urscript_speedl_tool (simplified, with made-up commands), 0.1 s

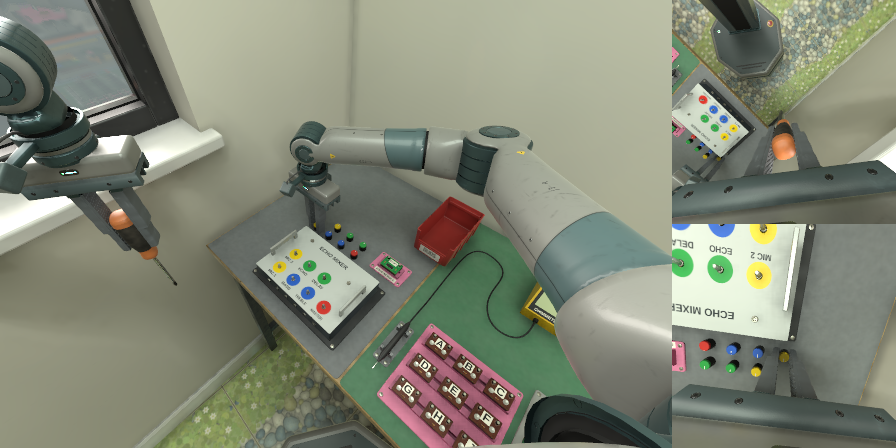R -51 613 529, 0 100 0, -72 0 69, 18. L -311 372 292, 0 100 0, -98 0 -22, 29. Base. Head -12 49. Camera 629, 0 75 66, 100 0 0

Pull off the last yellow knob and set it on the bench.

right: speedl(in_tool([0.000, 0.000, 0.000, 0.00, 0.00, 0.00]), a=5)
right: rq_move(188)
left: speedl(in_tool([0.000, 0.000, 0.000, 0.00, 0.00, 0.00]), a=5)
left: rq_move(255)
set_base([0.000, 0.000, 0.00])
set_head([0.00, 0.00])
